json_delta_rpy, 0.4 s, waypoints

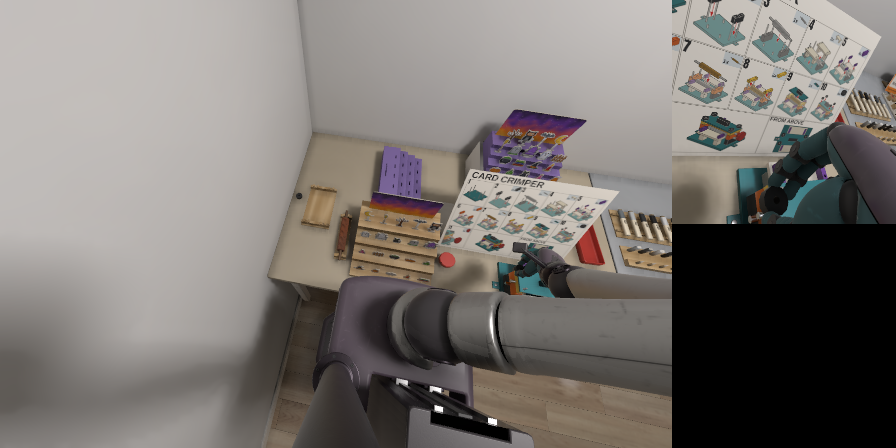R 289 -316 185, 0 1 -100, 83 -56 0, 18, tips 15 28 125, 23 62 126, 6 60 125, -10 43 57, -21 41 52. Base. Camera 0 164 880, 42 8 -90, 19 -98 0

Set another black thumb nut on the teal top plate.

{"arm": {"position": {"x": -30.2, "y": -62.1, "z": -43.2}, "rotation": {"roll": -0.4, "pitch": -0.2, "yaw": -7.5}, "grip": 0.02, "thumb": {"thumb_x": 0.0, "thumb_y": 8.0, "thumb_z": -2.0}, "index": {"index_x": -1.1, "index_y": -6.3, "index_z": -1.9}, "middle": {"middle_x": 0.0, "middle_y": -1.8, "middle_z": -0.8}, "ring": {"ring_x": -0.2, "ring_y": -0.6, "ring_z": 0.3}, "little": {"little_x": 0.4, "little_y": -0.1, "little_z": 0.3}}, "base": {"forward": 0.0, "left": 0.1, "turn_left": 0.0}}
